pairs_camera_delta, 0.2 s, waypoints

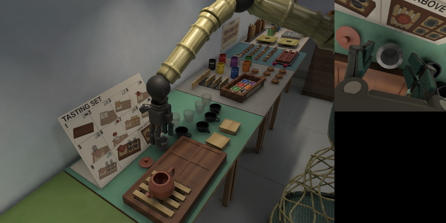R -22 104 1009, 4 83 56, 57 -48 66, 72. Camera 1460, -4 -83 -56

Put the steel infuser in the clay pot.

position x=+0 y=+5 z=+4 rotation rx=+0.0 ry=-0.1 rz=+0.1
